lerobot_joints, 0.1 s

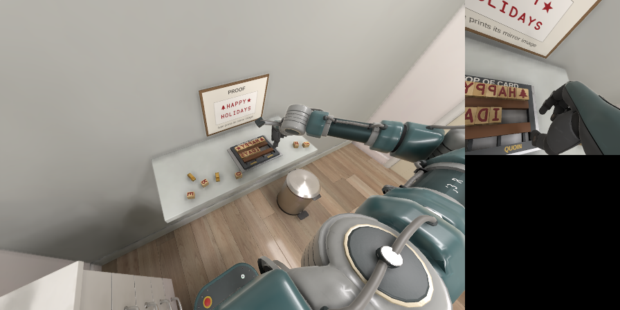R joints 82 94 -94 121 48 -64 72, 443 -428 910, 0 0 -100, 84 -55 0, 17, tips 15 25 124, 15 69 125, 7 44 72, -10 41 64, -22 39 58. Torso joints 667. Camera 118 -43 1384, 56 -31 -77, -49 -87 0
{"j1.pos": 82.2, "j2.pos": 93.6, "j3.pos": -94.2, "j4.pos": 120.6, "j5.pos": 48.2, "j6.pos": -64.3, "j7.pos": 72.3, "grip.pos": 18, "thumb_x.pos": 14.8, "thumb_y.pos": 24.5, "thumb_z.pos": 123.8, "index_x.pos": 15.5, "index_y.pos": 69.3, "index_z.pos": 125.0, "middle_x.pos": 6.7, "middle_y.pos": 44.1, "middle_z.pos": 72.1, "ring_x.pos": -9.7, "ring_y.pos": 40.5, "ring_z.pos": 63.7, "little_x.pos": -21.7, "little_y.pos": 39.2, "little_z.pos": 58.2, "t1.pos": 667.3}

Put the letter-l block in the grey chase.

{"j1.pos": 81.5, "j2.pos": 92.7, "j3.pos": -92.6, "j4.pos": 116.9, "j5.pos": 47.1, "j6.pos": -77.9, "j7.pos": 89.8, "grip.pos": 18, "thumb_x.pos": 15.0, "thumb_y.pos": 24.7, "thumb_z.pos": 123.8, "index_x.pos": 15.4, "index_y.pos": 68.8, "index_z.pos": 125.1, "middle_x.pos": 5.7, "middle_y.pos": 44.0, "middle_z.pos": 73.6, "ring_x.pos": -9.7, "ring_y.pos": 40.6, "ring_z.pos": 65.0, "little_x.pos": -20.9, "little_y.pos": 39.0, "little_z.pos": 59.5, "t1.pos": 667.3}
